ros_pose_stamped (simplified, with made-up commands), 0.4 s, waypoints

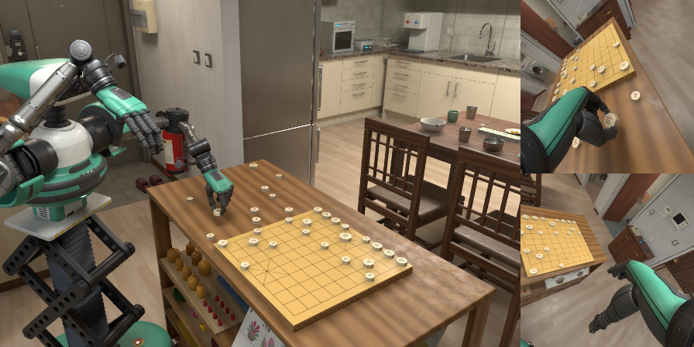R 466 -171 428, 0 0 -100, 100 0 0, 96, tips 15 -12 123, 21 106 124, 4 106 125, -13 107 122, -28 104 102. L 460 207 62, -1 -1 -100, -92 39 0, 14, tips 15 -25 124, 15 -65 125, 7 -45 63, -10 -43 56, -22 -42 51. Base. Camera 1076 -924 751, -35 85 -40, 93 37 -2
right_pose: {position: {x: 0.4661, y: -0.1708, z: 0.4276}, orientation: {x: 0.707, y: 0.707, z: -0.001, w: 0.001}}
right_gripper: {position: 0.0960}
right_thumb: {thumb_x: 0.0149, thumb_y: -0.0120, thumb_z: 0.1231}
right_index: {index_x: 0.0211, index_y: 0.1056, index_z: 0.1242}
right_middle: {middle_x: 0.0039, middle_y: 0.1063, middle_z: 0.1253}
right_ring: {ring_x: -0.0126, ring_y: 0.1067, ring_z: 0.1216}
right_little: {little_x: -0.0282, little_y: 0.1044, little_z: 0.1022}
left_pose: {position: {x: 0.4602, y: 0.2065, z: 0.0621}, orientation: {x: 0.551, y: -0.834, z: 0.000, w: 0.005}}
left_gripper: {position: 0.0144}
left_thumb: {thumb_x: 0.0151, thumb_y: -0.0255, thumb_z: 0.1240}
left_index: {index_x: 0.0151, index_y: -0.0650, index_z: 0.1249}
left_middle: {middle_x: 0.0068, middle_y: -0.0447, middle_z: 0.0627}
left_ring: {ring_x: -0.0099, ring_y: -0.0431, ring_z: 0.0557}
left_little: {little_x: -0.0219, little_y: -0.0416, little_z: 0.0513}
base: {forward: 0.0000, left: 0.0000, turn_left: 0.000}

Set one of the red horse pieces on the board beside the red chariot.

right_pose: {position: {x: 0.4663, y: -0.1712, z: 0.4277}, orientation: {x: 0.707, y: 0.707, z: -0.001, w: 0.001}}
left_pose: {position: {x: 0.5446, y: 0.0889, z: 0.0683}, orientation: {x: 0.703, y: -0.711, z: 0.003, w: -0.001}}
left_gripper: {position: 0.0002}
left_thumb: {thumb_x: 0.0160, thumb_y: -0.0371, thumb_z: 0.1213}
left_index: {index_x: 0.0167, index_y: -0.0542, index_z: 0.1220}
left_middle: {middle_x: 0.0068, middle_y: -0.0446, middle_z: 0.0632}
left_ring: {ring_x: -0.0101, ring_y: -0.0426, ring_z: 0.0558}
left_little: {little_x: -0.0212, little_y: -0.0409, little_z: 0.0512}
base: {forward: 0.0002, left: -0.0001, turn_left: 0.000}
